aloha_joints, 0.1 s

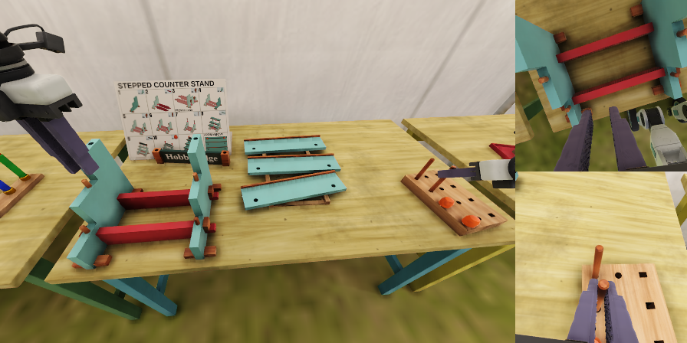R joints 100 74 -118 68 -64 34 -24, 608 -578 116, 66 6 -75, 9 -100 0, 10. L joints 105 67 -80 102 -79 113 35, 412 369 283, 0 1 -100, -4 -100 -1, 23. Torso joints 358. Base. Head 3 43. Camera 153 4 532, 72 4 -69, 5 -100 0
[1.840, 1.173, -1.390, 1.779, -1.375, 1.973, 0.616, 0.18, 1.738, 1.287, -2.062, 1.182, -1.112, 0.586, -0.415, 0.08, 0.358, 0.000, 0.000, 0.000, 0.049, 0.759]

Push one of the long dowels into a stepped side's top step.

[1.840, 1.173, -1.390, 1.779, -1.375, 1.973, 0.616, 0.18, 1.818, 1.316, -2.086, 1.297, -1.252, 0.605, -0.265, 0.00, 0.358, 0.000, 0.000, 0.000, 0.050, 0.759]
